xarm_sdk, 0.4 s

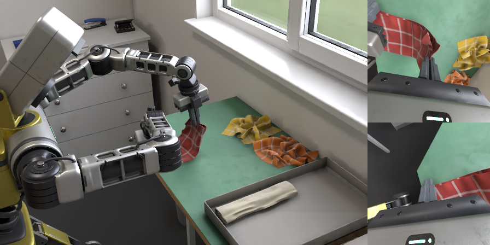R 440 165 17, 6 55 -84, 99 -10 0, 0. L 593 92 119, 14 1 -99, 99 4 14, 3. Base. Camera 20 -1078 875, 35 79 -50, 90 -44 -5
right.set_servo_cartesian([439.6, 165.2, 16.8, 179.9, -33.3, 84.3])
right.set_gripper_position(0)
left.set_servo_cartesian([592.9, 91.9, 118.8, 171.7, -0.1, 92.3])
left.set_gripper_position(21)
base.move(0.0, 0.0, 0.0)

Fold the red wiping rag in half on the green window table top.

right.set_servo_cartesian([439.6, 165.0, 13.8, 180.1, -33.1, 84.2])
right.set_gripper_position(2)
left.set_servo_cartesian([600.1, 92.3, 117.1, 170.2, 0.1, 92.3])
left.set_gripper_position(0)
base.move(0.2, 0.0, 0.0)
